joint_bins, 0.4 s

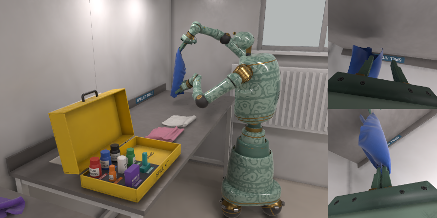R joints 141 3 -104 56 -107 98 42, 622 -20 452, 59 1 -81, 28 94 21, 3. L joints 58 26 -55 112 46 -93 -104, 595 78 123, 77 -20 -60, 26 97 1, 49. Torso joints 289. Base. Camera -260 2138 667, 41 -86 -30, -90 -43 -1

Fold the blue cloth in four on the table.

128 128 128 128 128 128 128 12 132 117 120 92 112 160 113 114 128 128 128 128
